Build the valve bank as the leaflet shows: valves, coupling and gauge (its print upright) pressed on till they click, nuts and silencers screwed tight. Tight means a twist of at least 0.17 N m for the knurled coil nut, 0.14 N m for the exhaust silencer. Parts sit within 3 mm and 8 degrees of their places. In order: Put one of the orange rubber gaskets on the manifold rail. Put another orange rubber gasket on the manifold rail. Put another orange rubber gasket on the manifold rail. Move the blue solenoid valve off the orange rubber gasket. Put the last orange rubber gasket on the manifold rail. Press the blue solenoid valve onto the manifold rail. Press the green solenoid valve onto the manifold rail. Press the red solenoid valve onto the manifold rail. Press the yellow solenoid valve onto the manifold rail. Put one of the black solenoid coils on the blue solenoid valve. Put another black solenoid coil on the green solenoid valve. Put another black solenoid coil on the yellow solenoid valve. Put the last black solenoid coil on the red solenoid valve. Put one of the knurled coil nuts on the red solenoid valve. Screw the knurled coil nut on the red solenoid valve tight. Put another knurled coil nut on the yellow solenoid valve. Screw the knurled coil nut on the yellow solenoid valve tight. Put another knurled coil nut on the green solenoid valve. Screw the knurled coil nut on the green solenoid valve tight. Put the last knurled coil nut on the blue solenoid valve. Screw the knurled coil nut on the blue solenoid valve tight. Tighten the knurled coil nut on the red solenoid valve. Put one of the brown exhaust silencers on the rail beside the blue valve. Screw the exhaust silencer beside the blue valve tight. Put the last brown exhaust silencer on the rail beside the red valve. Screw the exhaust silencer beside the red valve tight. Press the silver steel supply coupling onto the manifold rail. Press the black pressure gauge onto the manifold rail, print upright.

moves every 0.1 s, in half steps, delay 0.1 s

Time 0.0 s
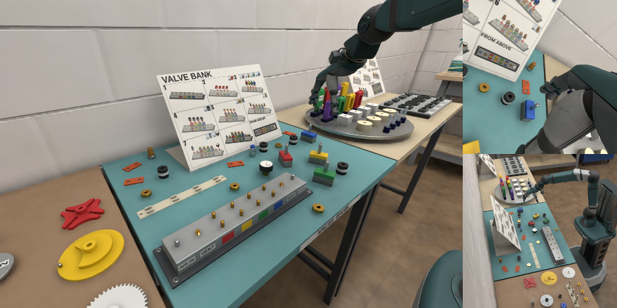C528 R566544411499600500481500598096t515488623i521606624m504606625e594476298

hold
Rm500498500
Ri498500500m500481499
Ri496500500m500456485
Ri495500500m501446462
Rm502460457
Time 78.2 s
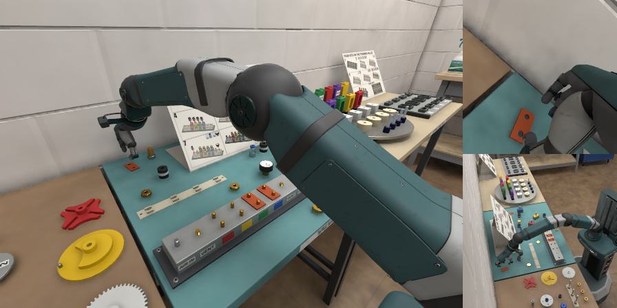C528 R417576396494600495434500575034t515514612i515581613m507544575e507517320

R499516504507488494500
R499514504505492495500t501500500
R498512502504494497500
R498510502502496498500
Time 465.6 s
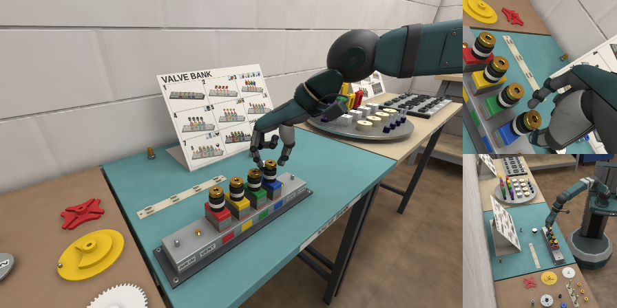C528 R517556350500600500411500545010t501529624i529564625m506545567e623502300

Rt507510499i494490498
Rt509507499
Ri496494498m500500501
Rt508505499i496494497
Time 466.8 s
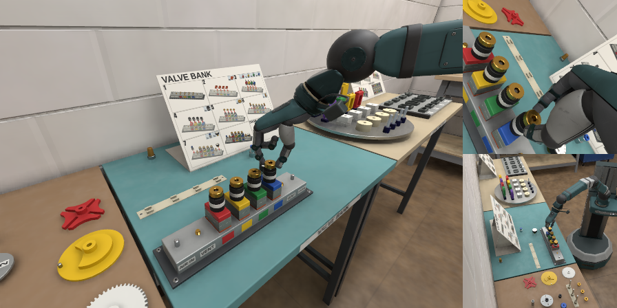C528 R517556350500600500411500545010t516530624i515564626m506545569e623502300

Rt501496500i499504500
Rt499496499i501503499
Rt493498499i507502499
Rt487503500i513498500
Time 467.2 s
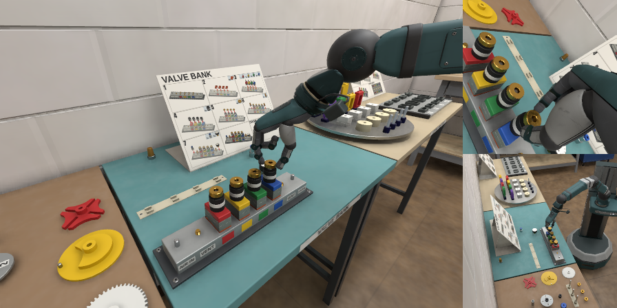C528 R517556350500600500411500545016t516526624i516568625m506545569e623502300

Rt485507500i514494500
Rt490508500i509492500
Rt498508500i501492499
Rt505509499i496491498
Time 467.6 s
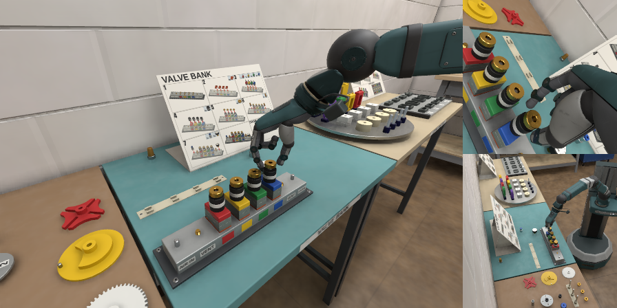C528 R517556350500600500411500545006t500532624i531561625m506545569e623502300

Rt507510499i494491498
Rt508505500i496494499
Ri496495498
Rt509504499i496495498
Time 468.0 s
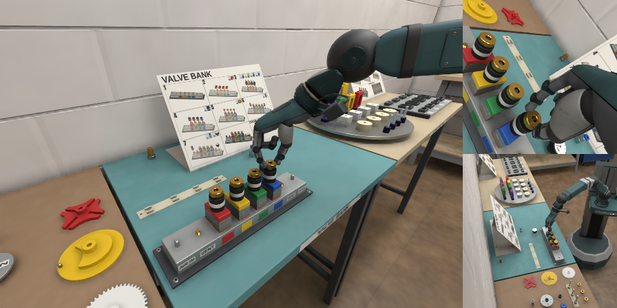C528 R517556350500600500411500545001t503535624i527558625m506545569e623502300

Rt509504498i495495497
Rt510505498i494495498
Rt511506498i494495498
Rt511507498i494494498
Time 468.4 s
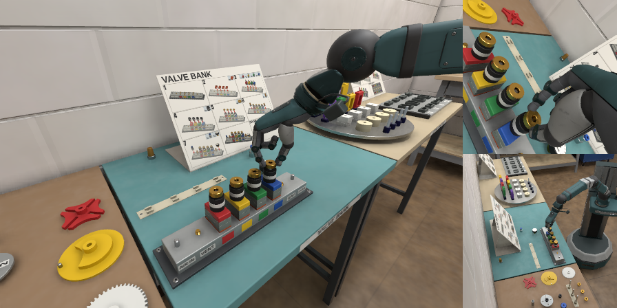C528 R517556350500600500411500545006t508532624i522562625m506545569e623502300

Ri495493497
Rt507509497
Rt503499500i498502500
Rt502496499i499505500
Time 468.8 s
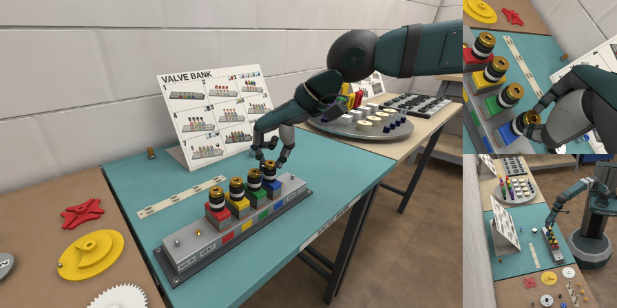C528 R517556350500600500411500545009t515530624i515563625m506545569e623502300

Rt501495500
R500500502t496497500i504503500
Rt489501500i511499500
Rt484505500i514495500
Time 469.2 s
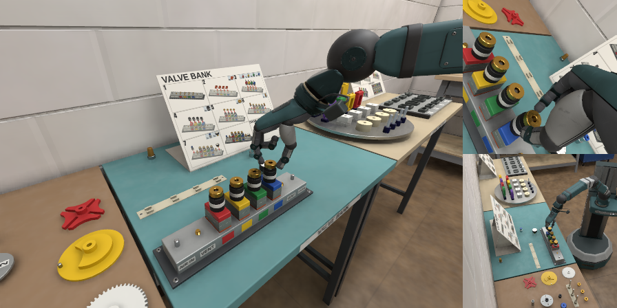C528 R517556350500600500411500545016t514526624i518568625m506545569e623503300

Rt487507500i512493500
Rt495508499i505492499
Rt503510499i498491498
Rt507510499i494490498
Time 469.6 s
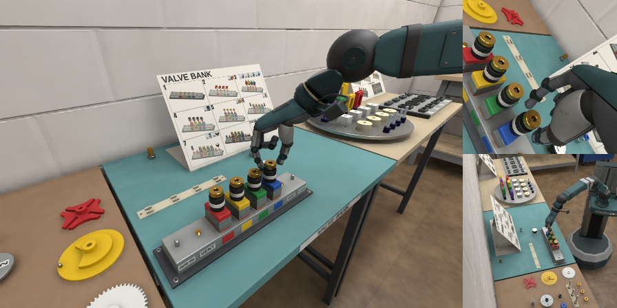C528 R517556350500600500411500545006t500532624i531561625m506545569e623503300

Rt508506500i495493499
Rt508505500i496495499
Rt508505499i495495498
Rt509504498i495495497
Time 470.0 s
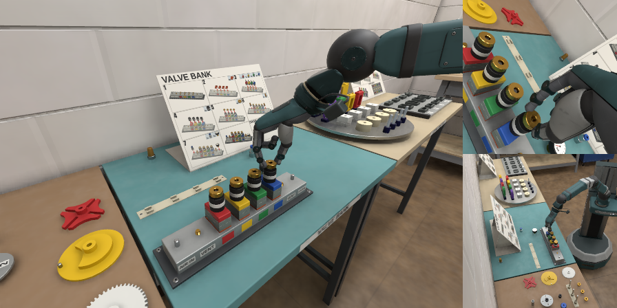C528 R517556350500600500411500545001t503535624i527558625m506545569e623502300

Rt510505498i494495497
Rt511506498i494495497
Rt511507498i494494498
R500500500t511508498i495493498
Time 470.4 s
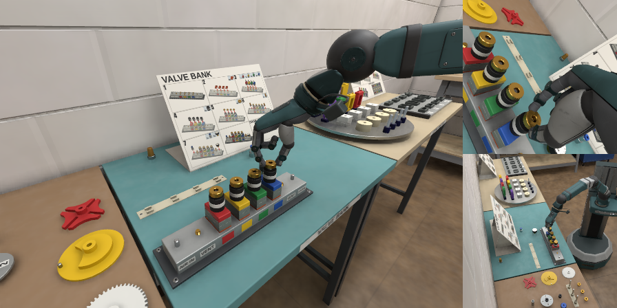C528 R517556350500600500411500545007t507531624i522562625m506545569e623503300

hold
Rt505500500i497501500
Rt503497500i498503500
Rt503496499i499504499
